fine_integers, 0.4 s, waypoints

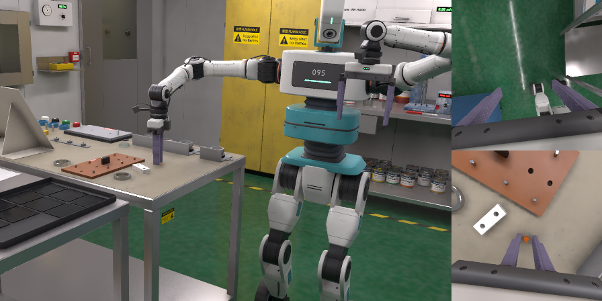R 423 -516 18, 0 0 -100, -94 -34 0, 28. L 382 219 271, 0 0 -100, 0 -100 0, 128. Base. Camera 1797 489 512, -86 -45 -25, -47 88 5
42289,-51553,1821,25689,-18063,61,2820,38195,21869,27140,31410,7,3,12800,0,0,0

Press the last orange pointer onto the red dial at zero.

42285,-51566,1538,25725,-18005,66,2820,38193,21876,27154,31410,8,4,12800,3,1,0
